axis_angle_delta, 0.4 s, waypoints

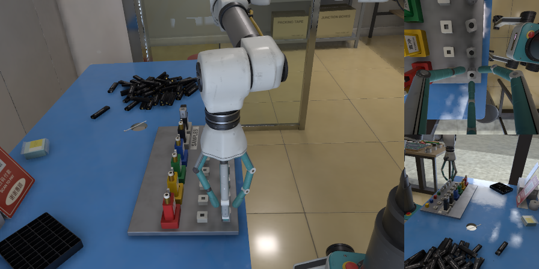R 417 99 45, 0 0 -100, -93 37 0, 32, tips 0 -22 199, 19 11 200, -19 11 200. Base. Camera 338 584 538, 20 -82 -54, -98 -20 -6

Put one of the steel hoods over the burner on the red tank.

position: 0.0 -0.1 -1.2; rotation: 0.00 -0.24 0.97 0.3; gripper: 3.2; thumb: 0.0 0.1 0.0; index: -0.1 -0.1 -0.1; middle: 0.0 0.0 0.0
base: 0.0 0.0 0.0
